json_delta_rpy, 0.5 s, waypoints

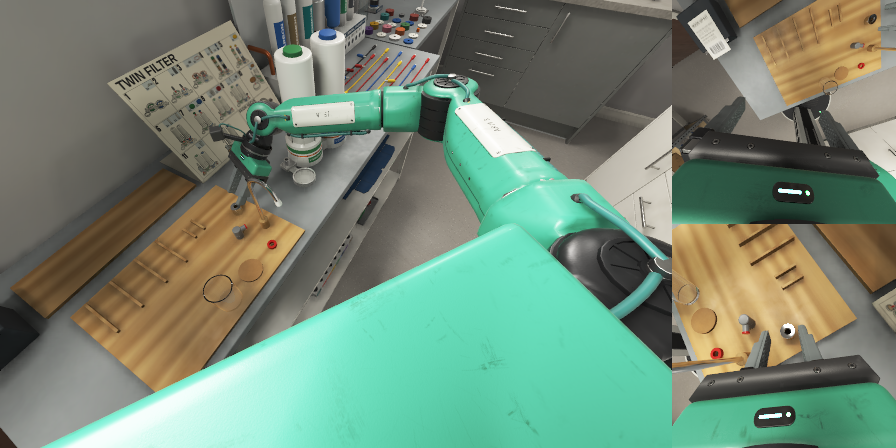R 610 18 75, -14 61 -78, 97 23 0, 41. L 403 300 384, 0 0 -100, 0 -100 0, 110. Base. Head -25 57. Camera 119 -29 585, 49 -24 -84, -43 -90 0

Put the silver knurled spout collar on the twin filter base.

{"right": {"position": {"x": 1.6, "y": 8.7, "z": -46.1}}, "left": {"position": {"x": -0.2, "y": 0.0, "z": 0.0}}, "head": {"pan": 0.1, "tilt": -0.1}}
